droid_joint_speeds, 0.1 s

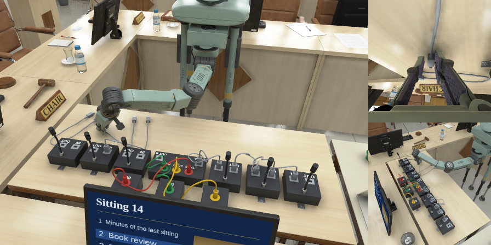R joints -3 91 70 56 70 98 -124, 749 -365 30, -32 -41 -85, 89 -45 -12, 22. Torso joints 483. Base. Camera 1696 160 827, -79 -14 -60, -19 98 1

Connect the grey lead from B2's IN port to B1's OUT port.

[0.00, 0.00, 0.00, -0.01, 0.00, 0.00, 0.01, 1.00, 0.000, 0.000, 0.000, 0.00]
